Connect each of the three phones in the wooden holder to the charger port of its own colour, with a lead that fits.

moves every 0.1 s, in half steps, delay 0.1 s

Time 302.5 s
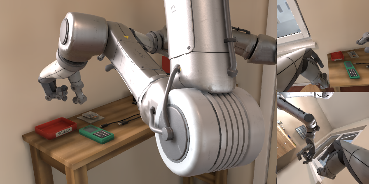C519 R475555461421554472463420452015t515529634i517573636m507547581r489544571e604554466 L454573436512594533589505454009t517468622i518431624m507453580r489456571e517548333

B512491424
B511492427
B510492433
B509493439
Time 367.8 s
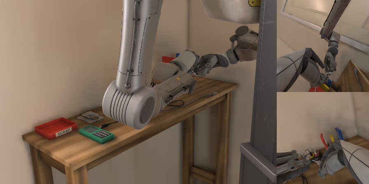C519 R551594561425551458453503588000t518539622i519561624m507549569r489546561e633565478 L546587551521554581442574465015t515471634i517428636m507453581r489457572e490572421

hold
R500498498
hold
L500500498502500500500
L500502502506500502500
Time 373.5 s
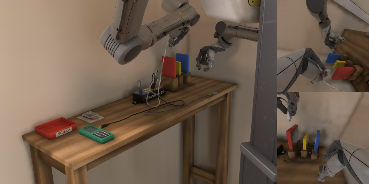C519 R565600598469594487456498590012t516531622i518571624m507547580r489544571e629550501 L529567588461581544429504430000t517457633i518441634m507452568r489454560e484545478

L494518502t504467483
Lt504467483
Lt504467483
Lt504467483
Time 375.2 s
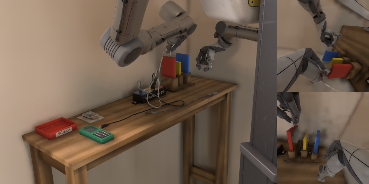C519 R565600597469594487456498590012t516531622i518571624m507547580r489544571e629550501 L528574589460579546428504431000t517457633i518441634m507452568r489454560e484546476

Lt504467483
Lt504467483
L498504498t504467483
L498508498t504467483
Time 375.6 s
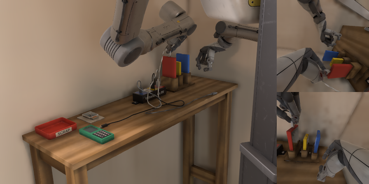C519 R565600597469594487456498590012t516531622i518571624m507547580r489544571e629550501 L528574589460579546428504431000t517457633i518441634m507452568r489454560e484546476

L496514498t504467483
L496516498t504467483
L496516498t504467483
L496516500t504467483
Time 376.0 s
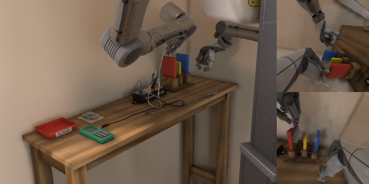C519 R565600597469594487456498590012t516531622i518571624m507547580r489544571e629550501 L528576589460579546428504431000t517457633i518441634m507452568r489454560e484547476

L494518500t504467483
L494520498t504467483
L496522498t504467483
L496522498t504467483
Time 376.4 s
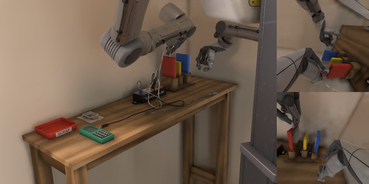C519 R565600597469594487456498590012t516531622i518571624m507547580r489544571e629550502 L528576589460579547428505431000t517457633i518441634m507452568r489454560e484547476

Lt504467483
Lt504467483
Lt504467483
Lt504467483
Lt504467483
Lt503474488i505526487
R504496494 L494510498t501491497i502509497
R508492490 L494500498t500501500i500499500
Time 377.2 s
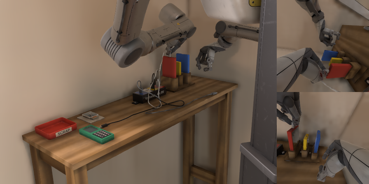C519 R565600597469594487456498590012t516531622i518571624m507547580r489544571e629550502 L528576589460579547428505431000t517457633i518441634m507452568r489454560e484547476

R514490486 L494498500
R517484483 L496496498t500501500
R521482477 L504484488i500500499
R521480473 L515466476t500502500i500498500
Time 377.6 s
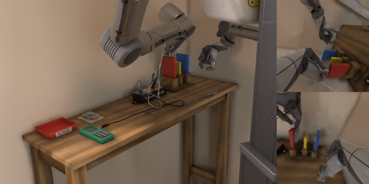C519 R568598595469594487457498590012t516531622i518571624m507547580r489544571e632552499 L527576589460580546428504431000t517459633i518439635m507452568r489454560e484547476

R523482473 L527448467t499506500i499494500m500501503r500501503
R523484477 L537442459i499494501m500500505r500502506
R519486481 L546450453t499505501m500503506r500503507
R515488484 L548462451m500501507r500502507
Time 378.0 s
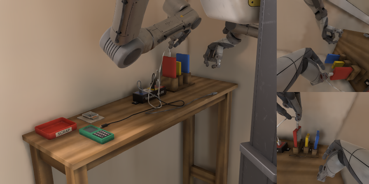C519 R573594590469594488457498590012t516531622i518571624m507547580r489544571e638554495 L532567583461580546428504431005t516464633i517434635m507452570r489455563e484547475

R512490486 L539474459m500500505
R508492488 L529484471i500499500m500499505r500500503e506496506
L515492484t500501500e496492508
Le498494506
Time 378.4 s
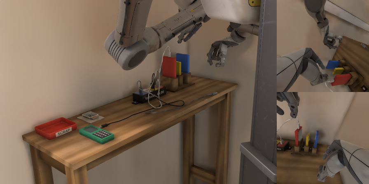C519 R576592587469594487456498590012t516531622i518571624m507547580r489544571e641555492 L541561575460579546428504431008t516467634i517432635m507453577r489457570e487548475

L500500498i499500500m500500502r500500501
hold
hold
hold
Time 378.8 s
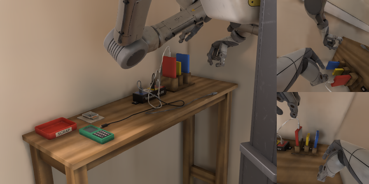C519 R576592587469594487456498590012t516531622i518571624m507547580r489544571e642555492 L542561574460580546428504431009t516467634i516431635m507453580r489457571e486548476

Lt500501501i500498501
Lt498510502i499487502
Lt496525502i499472502
Lt494536500i500463499
Lt495533497i501470497
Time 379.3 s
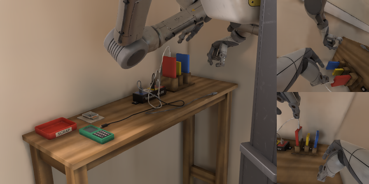C519 R576592587469594487456498590012t516531622i518571624m507547580r489544571e642555492 L542561574460580546428504431026t514477636i516418638m507453581r489457572e486548475

hold
hold
hold
hold
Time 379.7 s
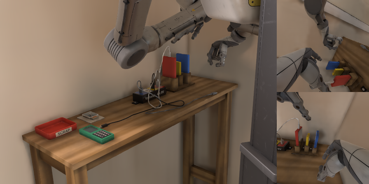C519 R576592587469594487456498590012t516531622i518571624m507547580r489544571e642555492 L542561574460580546428504431072t509509633i516388634m507453581r489457572e486548475

Rt500499501i500501501
Rt498492507i498510508
Rt496478512i498526512
Rt494466510i499531509
Rt495469505i501526503
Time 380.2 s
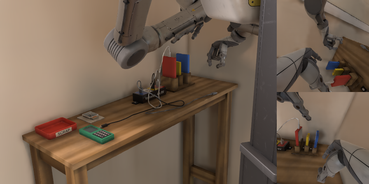C519 R576592587469594487456498590026t514523629i516583633m507547580r489544571e642555492 L542561574460580546428504431073t509510633i516388634m507453581r489457572e486548475

Rt497480500i501517499
Rt498491498
hold
hold
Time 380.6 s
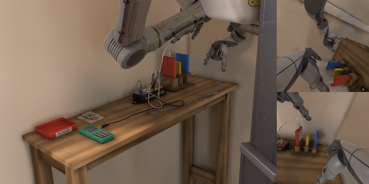C519 R576592587469594487456498590071t509492634i517611634m507547580r489544571e642555492 L542561574460580546428504431073t509510633i516388634m507453581r489457572e486548475

hold
hold
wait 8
L488502488500492496500t501497501i500504501
L477508475500486490500t501494501i500507501
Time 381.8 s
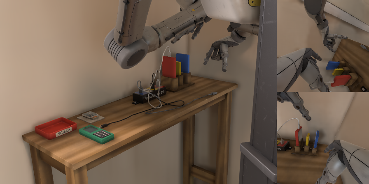C519 R576592587469594487456498590073t509490633i517612634m507547580r489544571e642555492 L542561574460580546428504431073t509510633i516388634m507453581r489457572e486548475

L465514463500478486500t502491501i500510501
R496496494502498500500t501505501i500493502 L455518455501472482500t502490500i500510500
R489492480504492502500t501508501i499489502 L452522450501470480500t502490500i500510500
R479486465508486504500t502511501i500487501 L450524450501470480500t502491499i500510496
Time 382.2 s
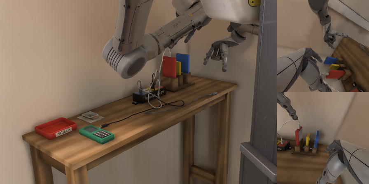C519 R575592587469594487456497590072t509491633i517611634m507547580r489544571e642555492 L535564567462584540440511420058t510501634i517399636m507453581r489457572e486555467

R468482447510478506500t502511500i500488500 L450524448501468480500t502490495i500510492
R458478435512472508500t502511500i500490500 L450522448499468480500t503490492i500510490
R454476427514468510500t502510500i500490500 L450522448499468482500t503490490i500510492
R450474424516466511500t502510500i500490500 L450524450501468482500t502490492i500510495e502524440
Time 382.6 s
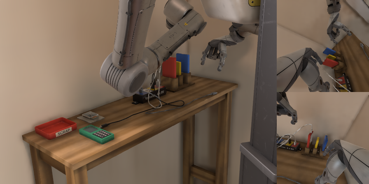C519 R569589577467594490443489581049t511505634i516595636m507547580r489544571e645557487 L525570556468589532463519409038t513488630i517413628m507453581r489457572e486563452

R450476424516466511500t502511500i500489500 L450524450501468480500t502490496i501510498
R450476422514466510500t502510500i500489500 L450524448499468480500i501510500
R450476422514466512500t502509500i500489500e507508482 L450522448499468480500t501495500i501510500
R448476424514466512500t501507500i500494500 L450524448499470480500i501505500
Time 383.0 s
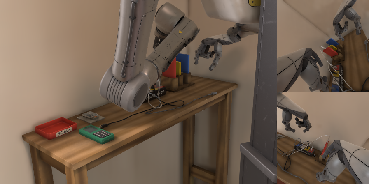C519 R558584561462592492426475563030t513518634i516581636m507547580r489544571e649559481 L514575545476594525489522403020t515476622i517426624m507453581r489457572e487568437

R444478422516468513500t501507500i500495500 L448524448501468480500t501497500i501505500e502512442
R442480422518470515500t499498500i500496499 L448524448501468482500t501495500e496508444
R438486424517470517500t500503499i501491498m500500499r500500499 L448524448499468482500t501495500e492504448
R434490424519470517500t500501500i500499500m500500501r500499500 L452524448499470480500t501495500e494502448
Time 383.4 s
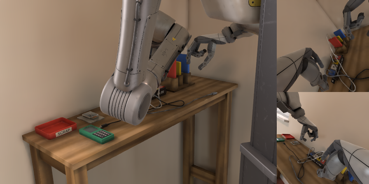C519 R546579544456589494417462540019t514525634i517574636m507547580r489544571e649562477 L503581534485597520515522404013t516472622i519433624m507453581r489457572e488571423

R432494424519474519500t501504500m500500501r500500501 L450524448499468480500t501495500e504504446
R430498426521476521500t500503501m500500501r500500501 L450524448501468480500t500497499i500503499m500500499
R428502428521478521500t500503499i500497499m500500499r500501500 L450524448501470480500t500492497i501509496m500500497r500499497
R426506428521478523500t501508499i501491498m500500497r500500497 L450524448499470480500t500499500i500501500m499500500r500499500
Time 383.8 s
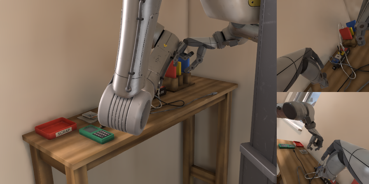C519 R531578528445583497417446516016t515527634i517572636m507547581r489543572e646564473 L493586523497598518541517410006t517466622i519434624m507453580r489457572e488572410

R424510430523480525500t500501500i499501500m499500500r500500499 L450524446499468480500t500500501i499497501
R422510433523482525500i499504501m500500501e464512487 L448528444499470482500i499495502r500501502e504496448
R422514433521484527500m500500502r500500501 L440536438498474486500e486490438
R420514433521484527500r500500501 L434542432500482488500e484484427
